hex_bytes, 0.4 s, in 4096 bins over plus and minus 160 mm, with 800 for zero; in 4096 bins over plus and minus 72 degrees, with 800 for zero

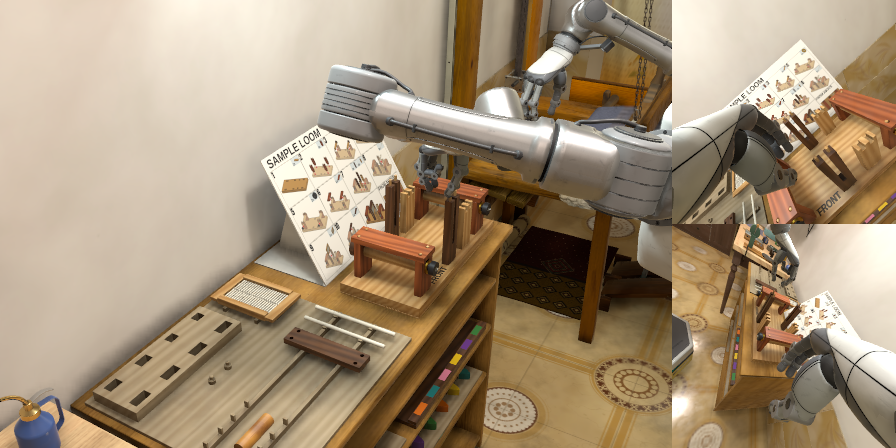R 470 675 1649, 0 100 0, -88 0 -48, 43, tips 14 21 134, 25 80 136, 7 80 135, -11 43 71. L 193 699 1330, -7 100 6, 74 9 -66, 24, tips 15 -31 134, 26 -71 135, 7 -70 135, -11 -44 70. Base. Camera 1678, -1 51 86, 100 2 0

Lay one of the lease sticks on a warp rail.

7FF8058008008008009558008008008008008008008008008008008005817CE8067E58199D4C56800800800800800800800800800800800800800800800
